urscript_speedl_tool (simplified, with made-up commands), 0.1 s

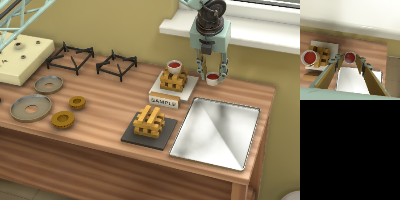R 179 1046 1461, 9 96 25, 94 0 -35, 50. Base. Camera 1131, -3 62 78, 100 4 0

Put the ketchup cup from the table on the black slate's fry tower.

speedl(in_tool([-0.113, -0.047, -0.143, 0.00, 0.00, 0.00]), a=5)
rq_move(184)
set_base([0.000, 0.000, 0.00])
